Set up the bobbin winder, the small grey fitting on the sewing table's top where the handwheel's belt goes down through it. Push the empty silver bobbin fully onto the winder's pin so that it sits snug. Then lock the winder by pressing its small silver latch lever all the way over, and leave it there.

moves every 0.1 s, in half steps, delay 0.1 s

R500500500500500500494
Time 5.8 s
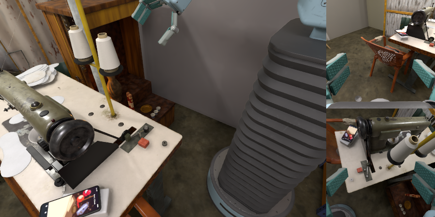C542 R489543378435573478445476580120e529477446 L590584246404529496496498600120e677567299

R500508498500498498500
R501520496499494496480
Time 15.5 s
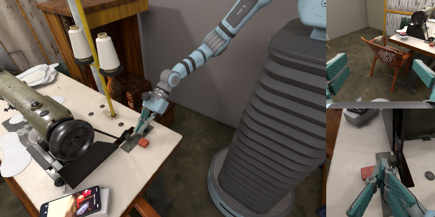C542 R475629361448565445427500569000e551572425 L590584246404529496496498600120e677567299

R503504506
hold
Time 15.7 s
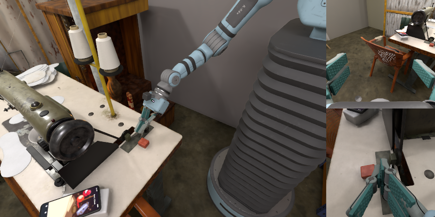C542 R475629362448565445427500569000e551572426 L590584246404529496496498600120e677567299

hold
hold
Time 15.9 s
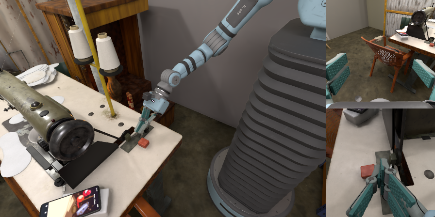C542 R475629362448565445427500569000e551572426 L590585245404529496496498600120e677567299

R500492502
R500480500502500500521
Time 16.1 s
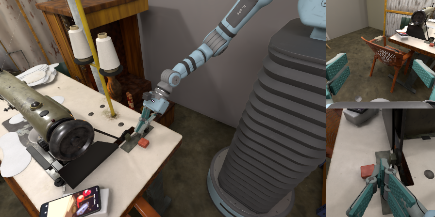C542 R475629362448565445427500569000e551572426 L590585246404529496496498600120e677567299

R504464503500500500500
R512452513500500500540
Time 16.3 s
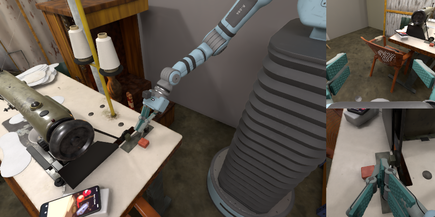C542 R475626362448566445427500569000e551571427 L590585246404529496496498600120e677567299

R525442525500500500540
R535434538498500500540
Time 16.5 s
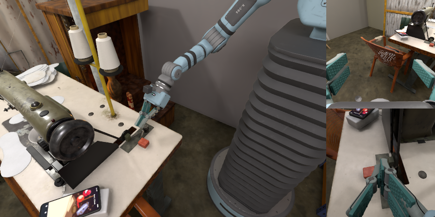C542 R477621364448566446428499569000e552570431 L590585246404529496496498600120e677567299

R535438538498500500540
R532446532500498498540
